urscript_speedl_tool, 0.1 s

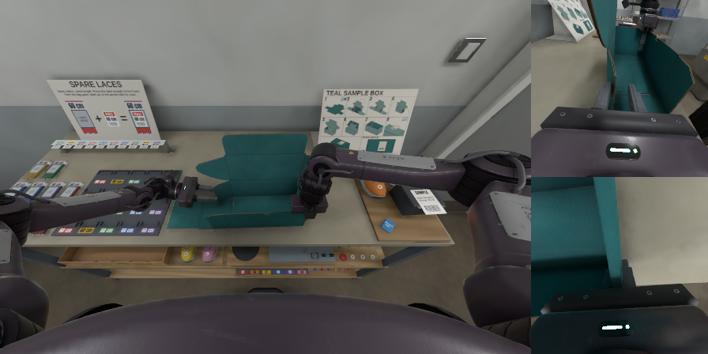R 138 601 281, 0 100 -1, 100 0 3, 9. L -193 578 363, 97 23 3, 3 0 -100, 31. Base. Head 0 52. Camera 1495, 0 79 61, 100 0 0

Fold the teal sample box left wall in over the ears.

speedl(in_tool([-0.001, -0.004, -0.001, 0.00, 0.00, 0.00]), a=5) # right
rq_move(244) # right
speedl(in_tool([0.022, 0.097, 0.087, 0.01, -0.08, -0.02]), a=5) # left
rq_move(184) # left
set_base([0.000, 0.000, 0.00])
set_head([0.00, 0.00])
